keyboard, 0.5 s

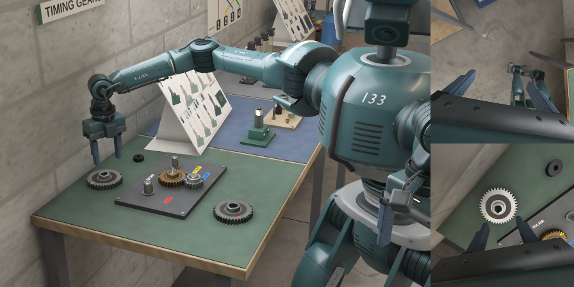R -305 703 1412, 1 100 -1, 79 0 62, 57. L 296 501 675, 0 100 0, -54 0 84, 110. Base. Camera 789, 0 42 91, 100 0 0

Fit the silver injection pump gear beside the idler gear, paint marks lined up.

R> a2 f21 w9 e1
